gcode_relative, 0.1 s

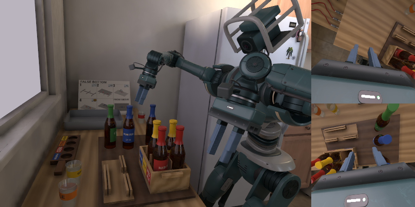R 487 -198 1088, 32 4 -95, 9 -100 -1, 54. L 404 329 1084, 34 5 -94, 20 -98 1, 30. Base. Camera 670 688 1291, -28 -93 -23, -96 27 6

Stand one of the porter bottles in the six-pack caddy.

T1 G91 G1 X9.3 Y-20.9 Z-1.5 A-0.2 B-0.2 C-2.6 S53.6
